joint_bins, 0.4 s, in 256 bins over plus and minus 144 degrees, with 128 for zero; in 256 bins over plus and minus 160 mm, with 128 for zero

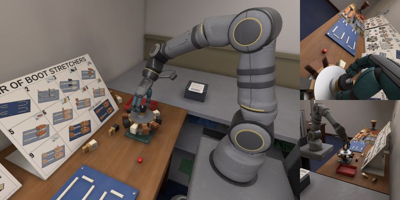R joints 11 11 -14 109 41 72 -116, 415 -42 130, 0 0 -100, 28 96 0, 42, tips 12 12 104, 20 66 105, 6 67 105. Torso joints 472. Base. Camera 209 430 486, 30 -80 -53, -92 -38 6

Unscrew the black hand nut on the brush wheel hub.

126 113 132 144 124 99 168 134 128 128 128 128 128 128 128 128 128 128 128 128 128
